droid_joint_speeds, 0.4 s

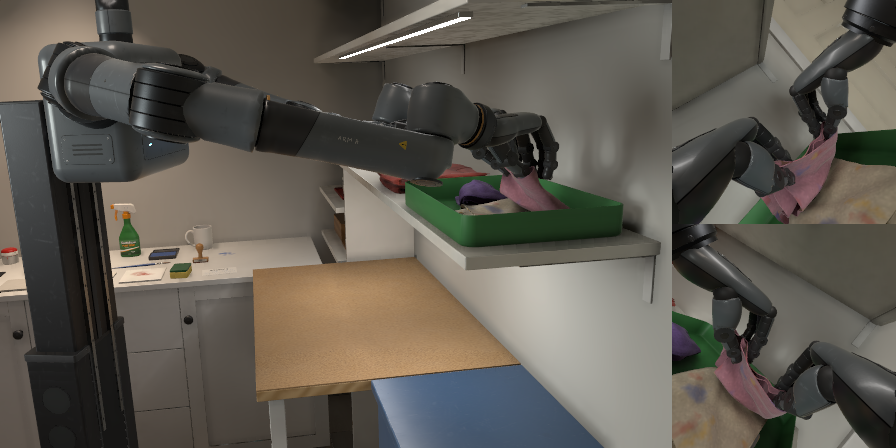R joints 66 57 -75 63 -16 16 102, 794 -181 1321, 46 32 -82, 68 46 57, 0, tips 17 38 124, 24 52 125, 6 53 126, -13 48 121. L joints 67 16 -62 66 0 -49 73, 773 -96 1323, 56 -10 -82, -80 18 -57, 0, tips 17 -37 124, 24 -53 125, 6 -53 127, -13 -48 121. Torso joints 933. Base. Camera 619 -1159 1463, -13 97 -22, 99 13 -4

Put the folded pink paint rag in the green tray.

[0.14, 0.18, -0.29, 0.19, -0.16, 0.00, 0.32, 1.00, 0.000, 0.000, 0.000, 0.000, 0.000, 0.000, 0.000, 0.000, 0.000, 0.000, 0.000, 0.000, -0.03, 0.01, 0.02, 0.17, 0.28, -0.19, -0.19, 1.00, 0.000, 0.000, 0.000, 0.000, 0.000, 0.000, 0.000, 0.000, 0.000, 0.000, 0.000, 0.000, -0.008, 0.000, 0.000, 0.000]
